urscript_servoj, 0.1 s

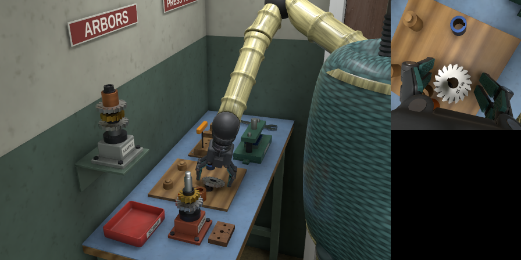R joints 115 11 48 127 72 57 171, 547 36 39, 29 -6 -96, -77 -61 -19, 96. Torso joints 663. Camera -290 872 774, 67 -61 -42, -68 -73 -3
servoj([2.0060, 0.2004, 0.8463, 2.2250, 1.2583, 0.9934, 2.9818])
rq_move(37)
set_torso([0.663])

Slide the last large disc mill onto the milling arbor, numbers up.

servoj([2.0077, 0.2012, 0.8471, 2.2263, 1.2599, 0.9937, 2.9812])
rq_move(90)
